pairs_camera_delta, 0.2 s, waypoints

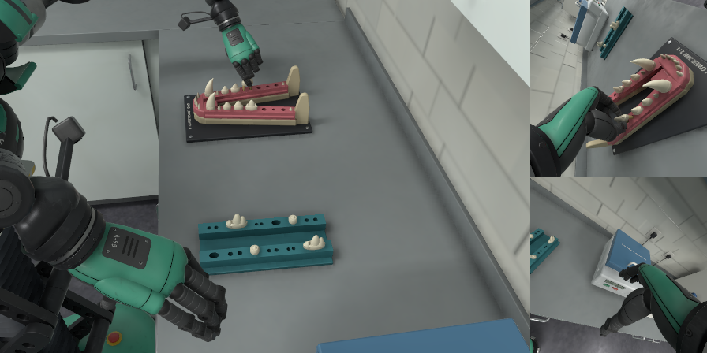R -113 139 530, -3 70 71, 100 5 -1, 96, tips 15 -12 123, 21 106 124, 4 106 125, -13 107 122, -28 104 102. L -46 -252 1260, 30 61 74, -28 -68 68, 1, tips 15 -36 124, 16 -60 125, 7 -44 67, -10 -41 60, -21 -40 54. Camera 800, 3 -70 -71

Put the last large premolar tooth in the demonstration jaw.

R: position x=+0 y=+0 z=+0 rotation rx=+0.0 ry=+0.1 rz=+0.1 | L: position x=-1 y=+6 z=+6 grip=-1 thumb thumb_x=+1 thumb_y=-5 thumb_z=-2 index index_x=+1 index_y=+5 index_z=-1 middle middle_x=+0 middle_y=+0 middle_z=+0 ring ring_x=+0 ring_y=+0 ring_z=+0 little little_x=+1 little_y=+0 little_z=+1
